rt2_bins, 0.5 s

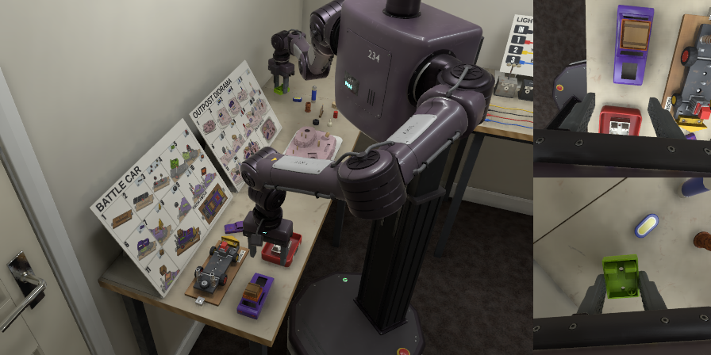R -64 -764 66, 0 0 -100, -29 96 0, 41. L 410 70 97, -1 0 -100, 68 -74 -1, 69. Base. Camera 745 743 946, -34 -70 -62, -90 44 0

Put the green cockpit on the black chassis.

0 129 127 144 124 124 56 184 128 128 128 128 128 128 94 128 128 128
